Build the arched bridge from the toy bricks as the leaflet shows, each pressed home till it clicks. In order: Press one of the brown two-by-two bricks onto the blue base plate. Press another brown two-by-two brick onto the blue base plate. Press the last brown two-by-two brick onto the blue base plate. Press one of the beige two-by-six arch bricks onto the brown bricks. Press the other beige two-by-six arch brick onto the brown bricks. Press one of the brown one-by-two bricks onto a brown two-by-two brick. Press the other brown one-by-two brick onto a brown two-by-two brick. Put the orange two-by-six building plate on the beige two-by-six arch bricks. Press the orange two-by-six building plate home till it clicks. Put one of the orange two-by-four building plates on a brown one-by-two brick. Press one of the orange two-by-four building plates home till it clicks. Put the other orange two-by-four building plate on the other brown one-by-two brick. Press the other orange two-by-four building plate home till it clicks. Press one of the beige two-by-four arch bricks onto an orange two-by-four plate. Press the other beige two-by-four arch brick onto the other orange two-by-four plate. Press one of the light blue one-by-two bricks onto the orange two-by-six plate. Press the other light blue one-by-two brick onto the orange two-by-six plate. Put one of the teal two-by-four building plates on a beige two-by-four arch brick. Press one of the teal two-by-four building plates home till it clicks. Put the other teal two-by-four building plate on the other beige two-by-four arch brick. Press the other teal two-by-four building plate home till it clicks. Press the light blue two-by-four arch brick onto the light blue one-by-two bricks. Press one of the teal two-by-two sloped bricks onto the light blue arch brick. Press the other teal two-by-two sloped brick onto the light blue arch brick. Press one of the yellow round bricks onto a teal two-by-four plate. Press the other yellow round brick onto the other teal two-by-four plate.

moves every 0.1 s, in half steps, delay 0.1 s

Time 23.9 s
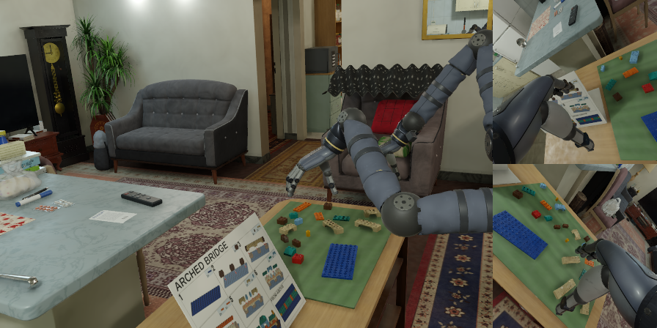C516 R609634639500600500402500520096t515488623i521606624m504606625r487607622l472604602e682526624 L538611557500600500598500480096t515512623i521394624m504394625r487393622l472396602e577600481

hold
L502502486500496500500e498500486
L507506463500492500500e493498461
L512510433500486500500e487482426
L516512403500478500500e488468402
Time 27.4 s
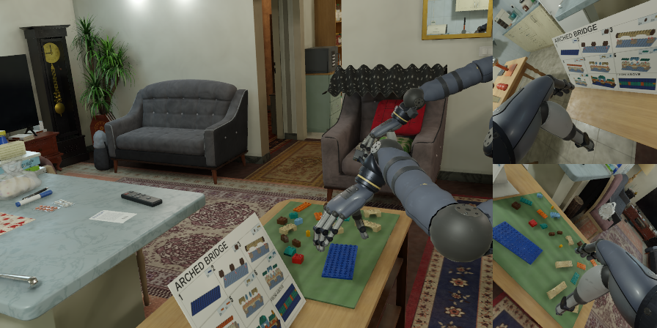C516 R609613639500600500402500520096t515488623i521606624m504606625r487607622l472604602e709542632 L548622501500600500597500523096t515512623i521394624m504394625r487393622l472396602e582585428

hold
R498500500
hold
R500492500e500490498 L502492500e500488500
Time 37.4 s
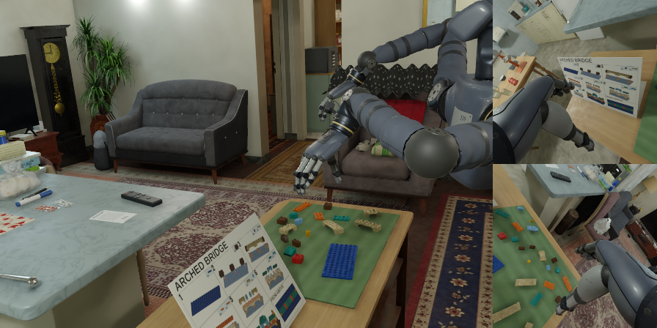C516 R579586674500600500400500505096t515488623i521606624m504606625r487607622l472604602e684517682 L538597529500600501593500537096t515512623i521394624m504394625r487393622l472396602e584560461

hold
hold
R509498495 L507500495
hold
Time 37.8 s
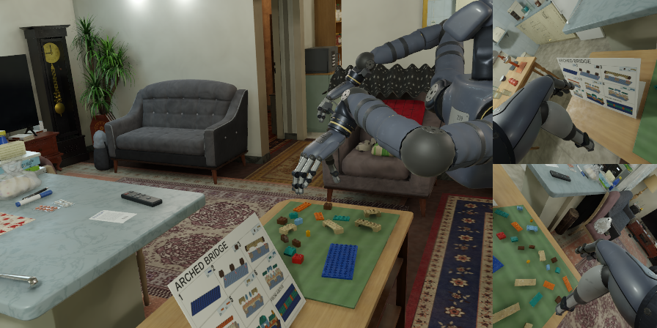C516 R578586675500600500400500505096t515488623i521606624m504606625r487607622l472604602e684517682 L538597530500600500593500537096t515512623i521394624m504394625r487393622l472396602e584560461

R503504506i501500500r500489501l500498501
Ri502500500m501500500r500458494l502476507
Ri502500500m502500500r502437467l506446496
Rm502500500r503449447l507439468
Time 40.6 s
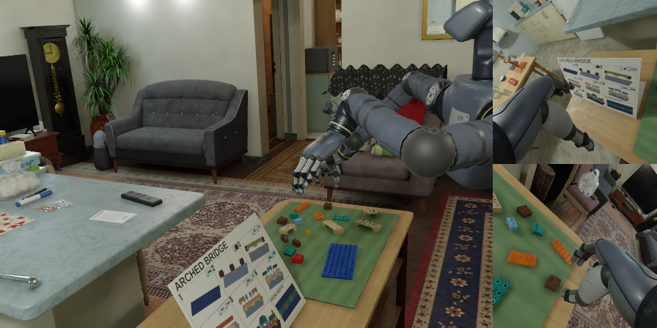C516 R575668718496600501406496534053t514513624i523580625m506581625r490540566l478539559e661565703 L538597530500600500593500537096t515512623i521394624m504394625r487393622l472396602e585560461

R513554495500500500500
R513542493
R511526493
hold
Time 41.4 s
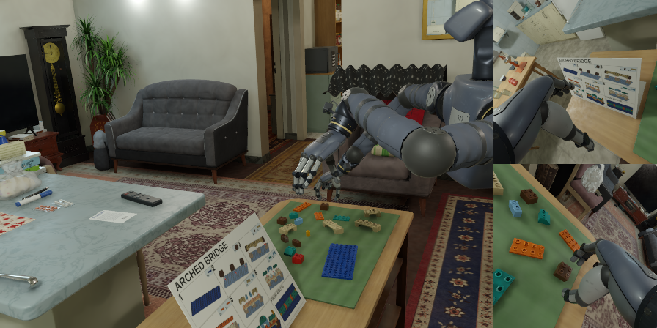C516 R575681718496600501406496534053t514513624i523580625m506581625r490540566l478539559e658575702 L538597530500600500593500537096t515512623i521394624m504394625r487393622l472396602e584560461

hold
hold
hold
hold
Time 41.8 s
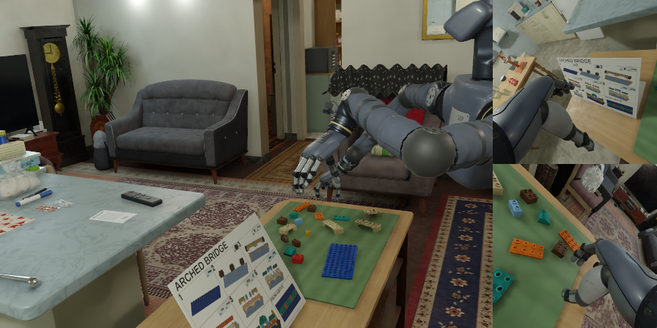C516 R575681719496600501406496534053t514513624i523580625m506581625r490540566l478539559e658575702 L538597530500600500593500537096t515512623i521394624m504394625r487393622l472396602e584560461

hold
R494502485502504502500
R473502473502506502500
R448500460502510502500
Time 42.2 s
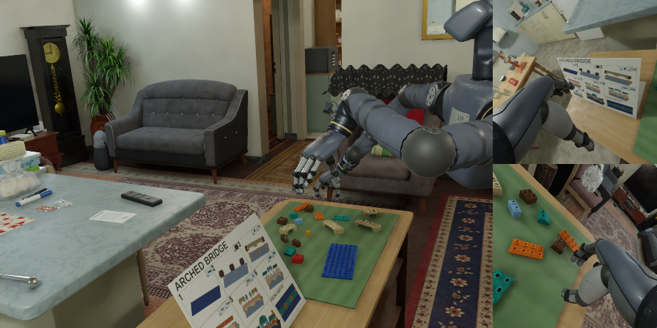C516 R574680718496600502406496535053t514513624i523580625m506581625r490540566l478539559e657576702 L538597530500600500593500537096t515512623i521394624m504394625r487393622l472396602e584560461

R427500453502512502500
R414500445500514502500
R406500442500514502500
R404498440502514500500
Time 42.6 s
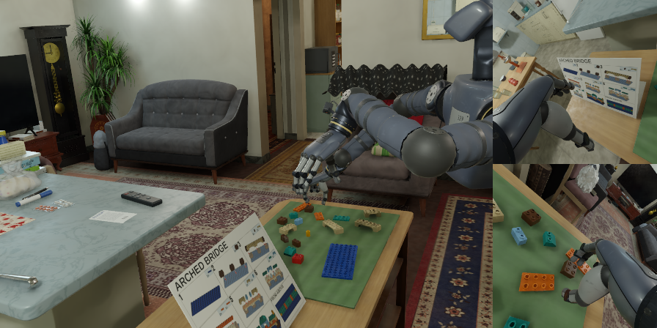C516 R558680708495600502410494542053t514513624i523580625m506581625r490540566l478539559e651586700 L538597530500600500593500537096t515512623i521394624m504394625r487393622l472396602e584560461

R404500440502516500500
R410502445502516502500
R419504450502514502500
R435504458502510500500
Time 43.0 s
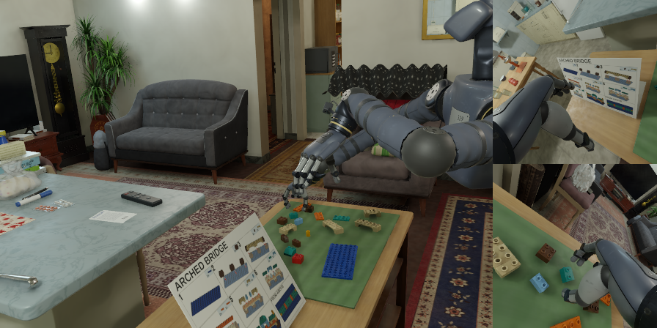C516 R537680696495600503415494552053t515513624i523580625m506581625r490540566l478539559e636600692 L538597530500600500593500537096t515512623i521394624m504394625r487393622l472396602e584560461

R451504468500508500500
R470504480500506502500
R485506488
R495504495
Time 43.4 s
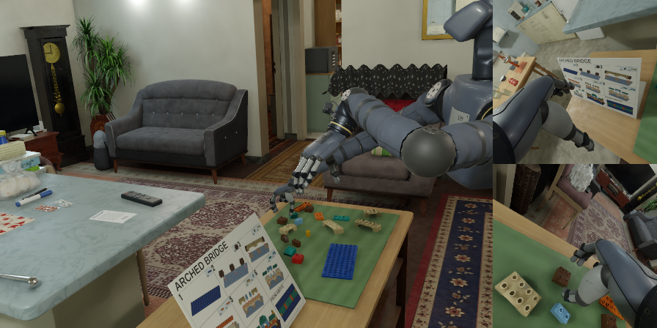C516 R524681688495600504418494557053t515513624i523581625m506581625r490540566l478539559e626606685 L538597530500600500593500537096t515512623i521394624m504394625r487393622l472396602e584560461

hold
hold
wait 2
R506500501
R508500501
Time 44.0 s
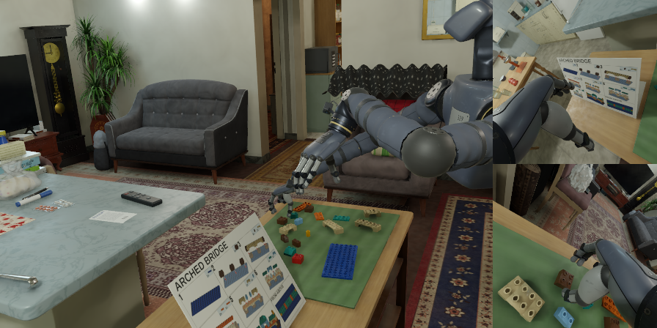C516 R523681688495600504419494558053t515513624i523581625m506581625r490540566l478539559e625607684 L538597530500600500593500537096t515512623i521394624m504394625r487393622l472396602e584560461

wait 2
R504502500
hold
R504498500
R504480500e479492493
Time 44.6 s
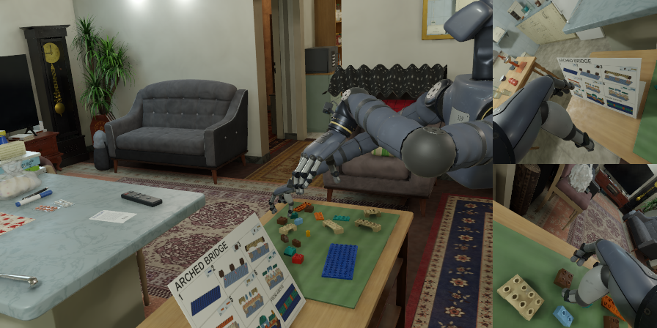C516 R524681688495600504419494558053t515513624i523581625m506581625r490540566l478539559e625607684 L538597530500600500593500537096t515512623i521394624m504394625r487393622l472396602e584560461

R506462503500502500500
R521448523498510496500
R537440545495518493500
R535438542495518495500
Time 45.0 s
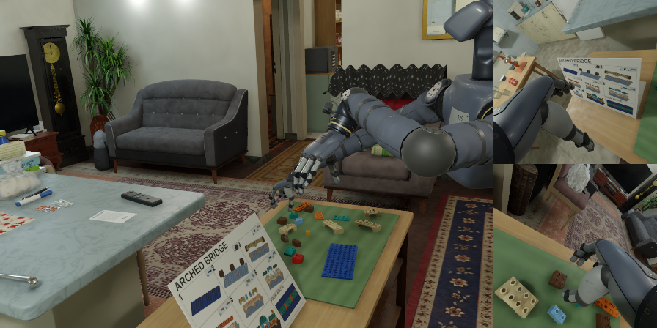C516 R525674690496600504420495560053t515513624i523581625m506581625r490540566l478539559e627602687 L538597530500600500593500537096t515512623i521394624m504394625r487393622l472396602e584560461

R525444527496512498500
R513466512498506498500
hold
hold
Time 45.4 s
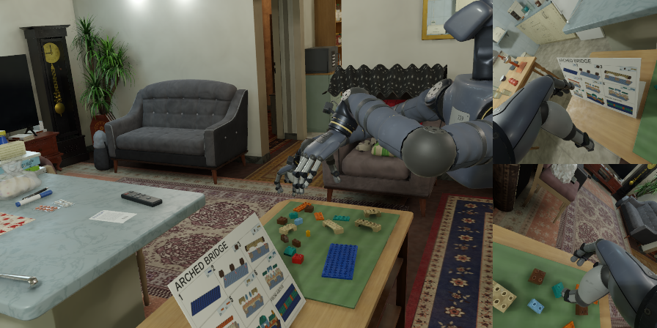C516 R531663696499600501427498568053t515513624i523581625m506581625r490540566l478539559e631596692 L538597530500600500593500537096t515512623i521394624m504394625r487393622l472396602e584560461

hold
R504524500
R502548498500498500500
R487564476504490502500
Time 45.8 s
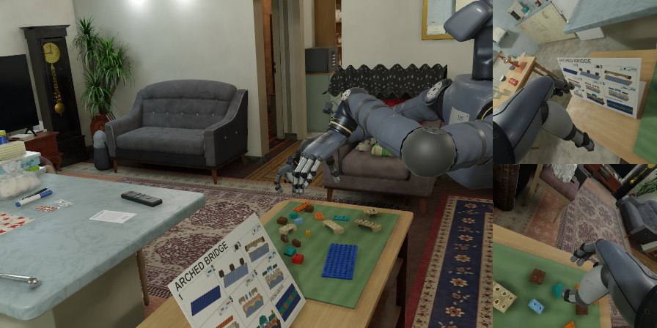C516 R530664696499600501427499568053t515513624i523581625m506581625r490540566l478539559e631597692 L538597530500600500593500537096t515512623i521394624m504394625r487393622l472396602e584560461

R471564458505482507500
R475560459505484507500
R487550472503490504500
R496530485502494504500
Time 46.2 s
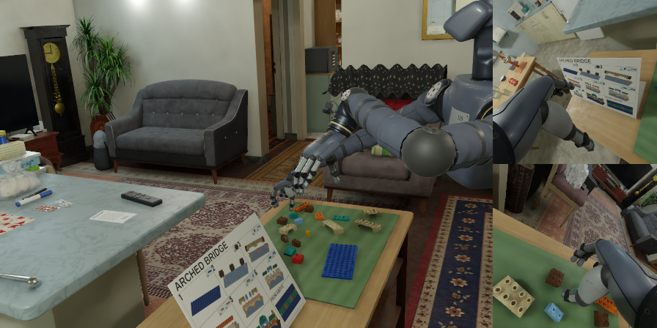C516 R525678690496600504420495560053t515513624i523581625m506581625r490540566l478539559e626604686 L538597530500600500593500537096t515512623i521394624m504394625r487393622l472396602e584560461

Re474506483
hold
hold
R504482498
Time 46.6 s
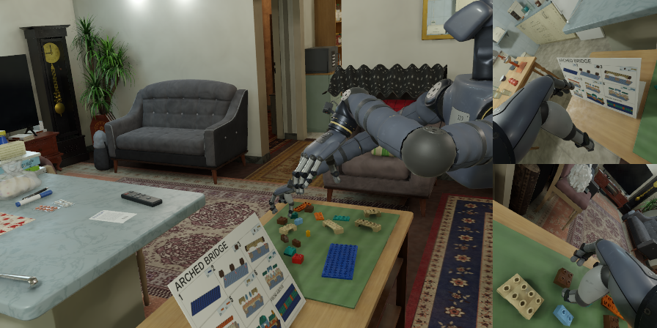C516 R524681688495600504419493558053t515513624i523581625m506581625r490540566l478539559e625606684 L538597530500600500593500537096t515512623i521394624m504394625r487393622l472396602e584560461

R507460505500502498500
R521446527497510496500
R533440546495518495500
R531438544495518495500
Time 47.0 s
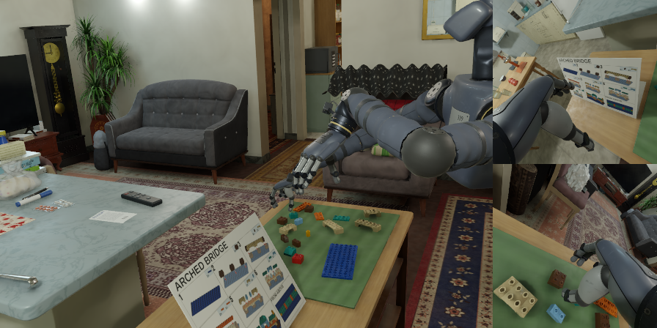C516 R526674690496600504421495561053t515513624i523581625m506581625r490540566l478539559e627602687 L538597530500600500593500537096t515512623i521394624m504394625r487393622l472396602e584560461

R523442529497512496500
R512466514
R505490505
hold
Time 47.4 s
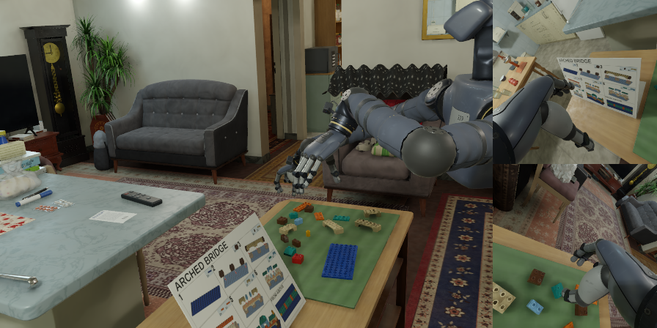C516 R530663697499600501426498568053t515513624i523581625m506581625r490540566l478539559e631596692 L538597530500600500593500537096t515512623i521394624m504394625r487393622l472396602e584560461

hold
R504524500
R500548496
R487564474502492504500
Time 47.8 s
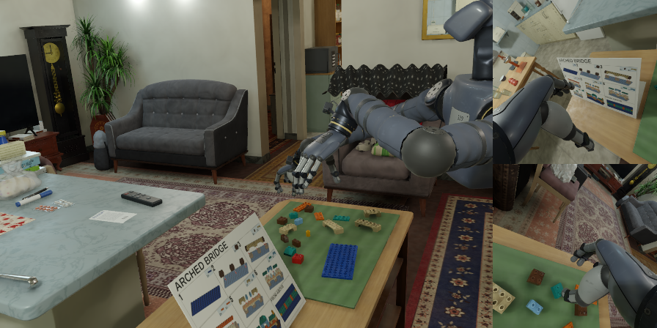C516 R530664697499600501426499568053t515513624i523581625m506581625r490540566l478539559e631597692 L538597530500600500593500537096t515512623i521394624m504394625r487393622l472396602e584560461

R473566454505482507500
R477560457505482505500
R487550470503488504500e462530463
R496530485
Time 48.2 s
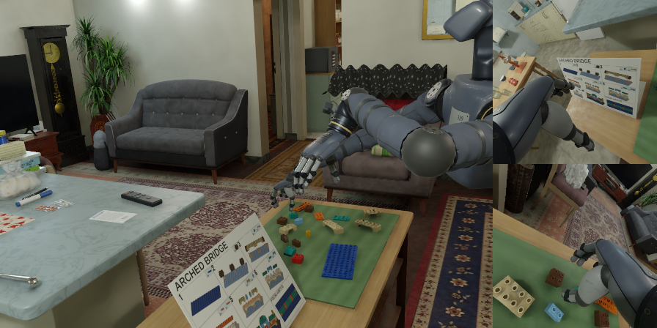C516 R525678690497600503420495560053t515513624i523581625m506581625r490540566l478539559e626604686 L538597530500600500593500537096t515512623i521394624m504394625r487393622l472396602e584560461

hold
hold
hold
R504480500
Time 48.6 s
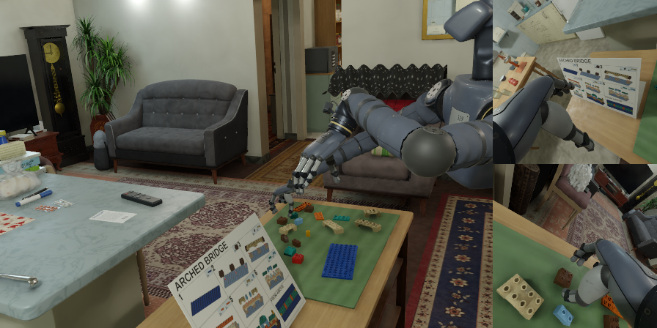C516 R524682688495600504419494558053t515513624i523581625m506581625r490540566l478539559e625606684 L538597530500600500593500537096t515512623i521394624m504394625r487393622l472396602e584560461

R507460505500502500500
R519446526498510498500
R533440546495518493500
R531438544495516493500
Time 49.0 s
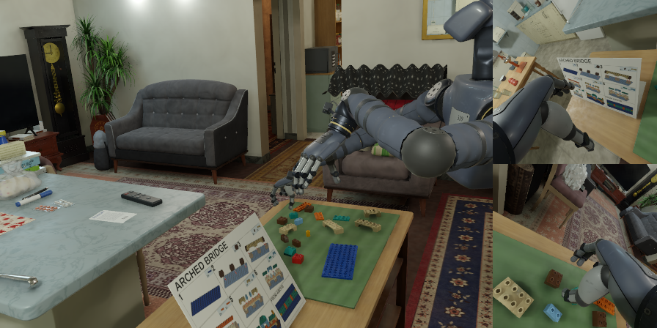C516 R527672692497600503422495563053t515513624i523581625m506581625r490540566l478539559e627602687 L538597530500600500593500537096t515512623i521394624m504394625r487393622l472396602e584560461

R523442529497510496500
R512466514498506498500
hold
hold
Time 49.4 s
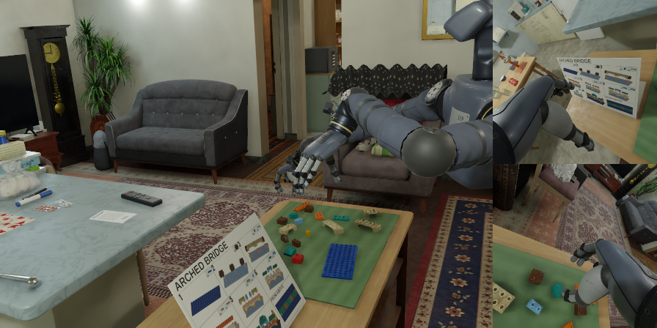C516 R530663697499600501427499568053t515513624i523581625m506581625r490540566l478539559e631596692 L538597530500600500593500537096t515512623i521394624m504394625r487393622l472396602e584560461

hold
hold
hold
R504524500
R500548496500498502500
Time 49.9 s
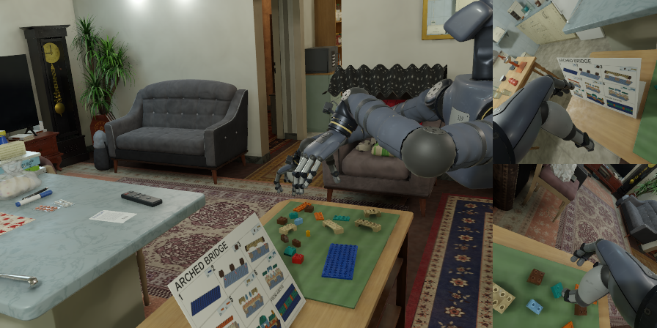C516 R530663697500600501427499568053t515513624i523581625m506581625r490540566l478539559e631596692 L538597530500600500593500537096t515512623i521394624m504394625r487393622l472396602e584560461

R489562475503490504500
R475566455505482507500
R477560455505482505500e455538456
R485550470503488504500
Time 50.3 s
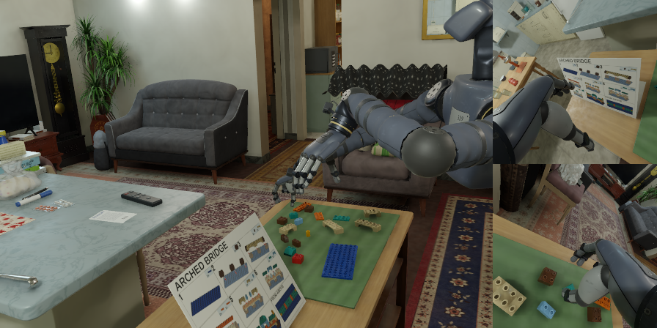C516 R527675692497600503422496562053t515513624i523581625m506581625r490540566l478539559e628603688 L538597530500600500593500537096t515512623i521394624m504394625r487393622l472396602e584560461

R494528485
hold
hold
R504500500500500500500
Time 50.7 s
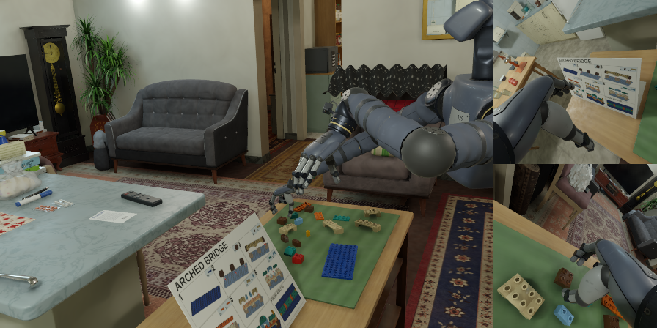C516 R524682688495600504419494558053t515513624i523581625m506581625r490540566l478539559e625606684 L538597530500600500593500537096t515512623i521394624m504394625r487393622l472396602e584560461

R504500500
R504496500
R504480500
R505462505500502500500
R519446526497510496500
